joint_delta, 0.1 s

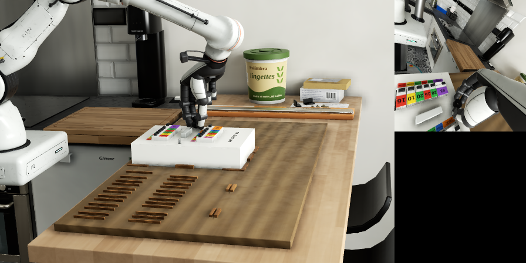R joints -10 38 78 -2 105 -161, 581 197 100, -1 -2 -100, -65 76 -1, 21, tips 21 44 177, 34 86 178, 9 86 178, -14 57 94, -30 55 84. Torso joints 582. Base. Camera 1034 -1577 544, -24 94 -25, 97 24 -4

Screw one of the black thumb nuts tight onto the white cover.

R525437601632341682483t501515496i498491498m500493497r500500496l501501496 B500500500
